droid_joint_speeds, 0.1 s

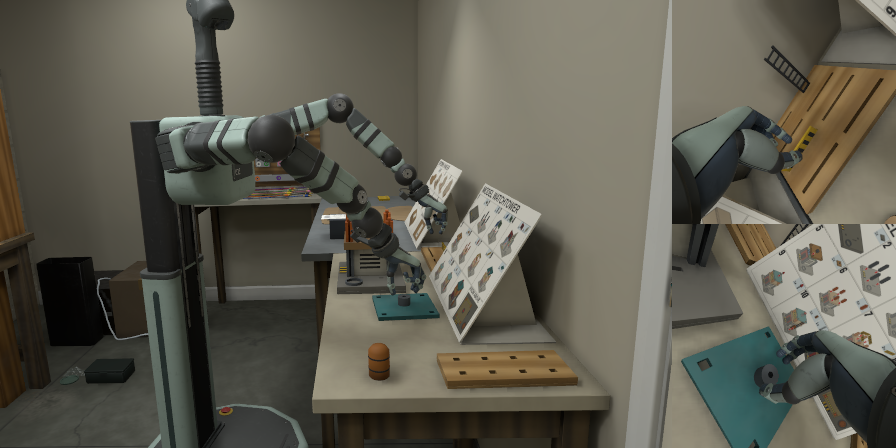R joints 100 31 44 89 17 8 -61, 577 -141 848, -1 1 -100, 87 50 0, 42, tips 13 12 105, 20 67 106, 5 66 105, -8 34 55. L joints 113 18 6 75 0 -2 -20, 648 284 891, 0 -1 -100, -100 4 0, 7, tips 12 -25 105, 13 -53 105, 6 -37 62, -8 -34 55. Torso joints 764. Base. Camera 663 -1297 1267, -20 95 -22, 98 20 -4

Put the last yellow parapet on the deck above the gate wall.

[0.00, 0.00, 0.00, 0.01, 0.00, 0.00, 0.00, 0.48, 0.000, 0.000, 0.000, 0.000, 0.000, 0.000, 0.000, 0.000, 0.000, 0.000, 0.000, 0.000, -0.48, -0.16, 0.14, -0.76, 0.43, -0.22, 0.50, 0.92, 0.000, 0.000, 0.000, 0.000, 0.000, 0.000, 0.000, 0.000, 0.000, 0.000, 0.000, 0.000, 0.000, 0.000, 0.000, 0.00]
